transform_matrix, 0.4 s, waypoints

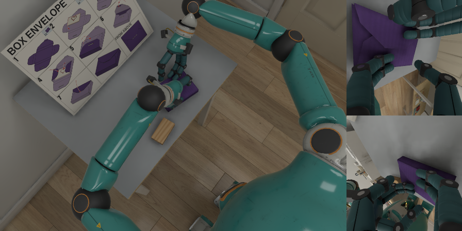R 562 -157 860, -22 70 -68, -14 -71 -69, 43, tips 0 -29 146, 12 31 147, -12 32 148. L 491 -160 851, 4 -57 -82, 2 -82 57, 40, tips 0 29 145, 12 -28 147, -12 -28 147. Base. Camera 258 115 1748, 21 -21 -96, -70 -71 0
right matrix: 0.966 -0.140 -0.215 0.562 0.054 -0.710 0.702 -0.157 -0.251 -0.690 -0.678 0.860; gripper: 0.043; thumb: 0.000 -0.029 0.146; index: 0.012 0.031 0.147; middle: -0.012 0.032 0.148
left matrix: 0.999 0.019 0.040 0.491 0.038 -0.824 -0.566 -0.160 0.022 0.567 -0.824 0.851; gripper: 0.040; thumb: 0.000 0.029 0.145; index: 0.012 -0.028 0.147; middle: -0.012 -0.028 0.147
base: 0.000 0.000 0.000

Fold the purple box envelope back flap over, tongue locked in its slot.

right matrix: 0.967 -0.141 -0.213 0.562 0.051 -0.711 0.702 -0.158 -0.251 -0.689 -0.680 0.859; gripper: 0.042; index: 0.012 0.033 0.148; middle: -0.012 0.028 0.147
left matrix: 0.999 0.018 0.042 0.492 0.038 -0.823 -0.567 -0.159 0.024 0.568 -0.823 0.851; gripper: 0.045; index: 0.012 -0.027 0.147; middle: -0.012 -0.038 0.149
